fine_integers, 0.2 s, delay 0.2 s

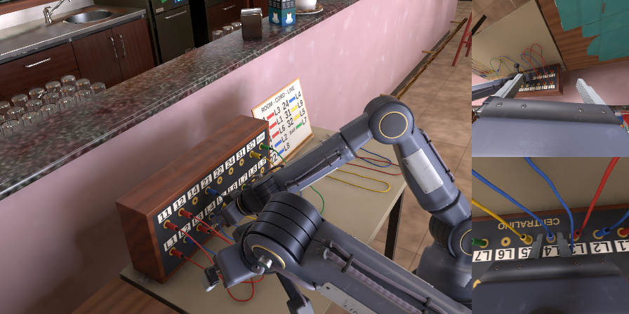R 624 19 85, 76 0 -65, 0 100 0, 26. L 312 332 326, 53 -28 -80, 47 88 0, 110. Base. Camera 3 719 832, 53 -68 -51, -81 -57 -8
62360,1942,8517,-18,22754,20,2632,31224,33152,32610,6006,24356,-2063,11000,0,0,0

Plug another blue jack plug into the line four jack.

58374,903,10701,272,22782,-81,3432,31201,33154,32622,6007,24352,-2061,11000,11,-2,1
